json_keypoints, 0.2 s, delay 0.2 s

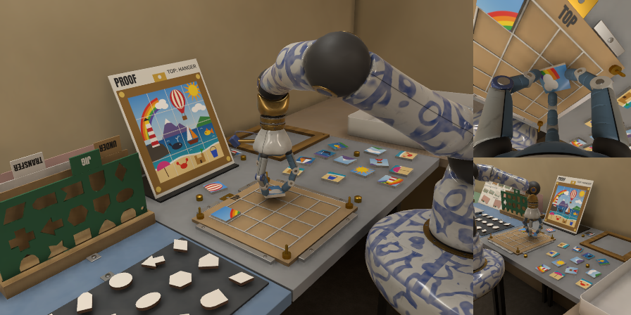R 473 119 871, -1 7 -100, 26 -96 -7, 46, tips 0 -29 147, 27 16 147, -27 17 146. Base. Camera -178 769 1321, 71 -59 -37, -66 -75 -6
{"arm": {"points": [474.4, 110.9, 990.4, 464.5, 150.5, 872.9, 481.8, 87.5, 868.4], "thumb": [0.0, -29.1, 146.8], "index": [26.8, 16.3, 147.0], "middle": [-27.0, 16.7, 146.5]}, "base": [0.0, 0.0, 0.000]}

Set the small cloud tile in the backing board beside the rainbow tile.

{"arm": {"points": [497.5, 187.9, 990.5, 478.9, 205.7, 870.6, 515.7, 170.9, 870.4], "thumb": [0.0, -21.3, 144.2], "index": [17.1, 10.0, 143.3], "middle": [-18.3, 11.1, 143.1]}, "base": [0.1, -0.1, 0.000]}
